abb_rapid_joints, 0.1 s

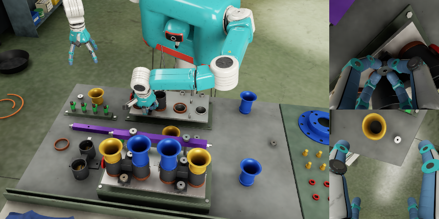R joints 97 67 -84 106 -75 84 -33, 451 -248 220, 1 0 -100, 2 -100 0, 126, tips 0 -73 123, 72 0 123, 0 72 123, -72 0 123. L joints 80 36 -78 84 -75 82 0, 438 91 87, -30 -15 -94, 49 -87 -1, 19, tips 0 16 121, 15 0 121, 0 -16 122, -15 0 121. Torso joints 432. Base. Camera 1107 670 916, -58 -43 -69, -59 80 0
T_ROB_R: MoveAbsJ [96.9,66.7,-84.3,106.3,-75.2,83.7,-33.0], vmax, fine, tool0;
T_ROB_R: g_MoveTo 126.1;
T_ROB_R: Set_thumb [0.0,-72.6,123.2];
T_ROB_R: Set_index [72.4,0.0,123.3];
T_ROB_R: Set_middle [0.0,72.4,123.3];
T_ROB_R: Set_ring [-72.4,0.0,123.3];
T_ROB_L: MoveAbsJ [79.8,36.5,-77.6,84.0,-74.7,82.0,-0.4], vmax, fine, tool0;
T_ROB_L: g_MoveTo 18.5;
T_ROB_L: Set_thumb [0.0,16.2,121.3];
T_ROB_L: Set_index [14.7,0.0,120.9];
T_ROB_L: Set_middle [0.0,-15.8,122.0];
T_ROB_L: Set_ring [-15.4,0.0,121.1];
Set_torso [431.8];
Set_base [0.0,0.0,0.0];

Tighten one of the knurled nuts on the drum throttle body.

T_ROB_R: MoveAbsJ [96.9,66.8,-84.3,106.3,-75.2,83.7,-32.9], vmax, fine, tool0;
T_ROB_R: Set_thumb [0.0,-72.5,123.2];
T_ROB_R: Set_index [72.3,0.0,123.3];
T_ROB_R: Set_middle [0.0,72.3,123.3];
T_ROB_R: Set_ring [-72.3,0.0,123.3];
T_ROB_L: MoveAbsJ [79.8,36.4,-77.6,83.9,-74.6,82.0,-0.4], vmax, fine, tool0;
T_ROB_L: g_MoveTo 3.9;
T_ROB_L: Set_thumb [0.0,1.2,111.3];
T_ROB_L: Set_index [-6.9,0.0,105.9];
T_ROB_L: Set_middle [0.0,7.3,105.0];
T_ROB_L: Set_ring [6.1,0.0,106.1];
Set_base [-0.3,0.0,0.0];
